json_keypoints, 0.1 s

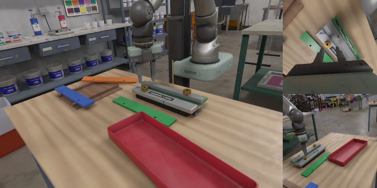R 68 -512 92, 0 0 -100, 53 85 0, 39. Base. Camera 512 -961 341, -66 61 -44, 71 70 -9
{"arm": {"points": [67.8, -512.2, 212.3, 52.3, -537.3, 92.3, 83.4, -487.7, 92.2]}, "base": [0.0, 0.0, 0.000]}

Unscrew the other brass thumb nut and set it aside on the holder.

{"arm": {"points": [92.6, -504.0, 215.8, 67.3, -519.1, 95.8, 117.7, -489.3, 95.7]}, "base": [-0.2, 0.0, 0.000]}
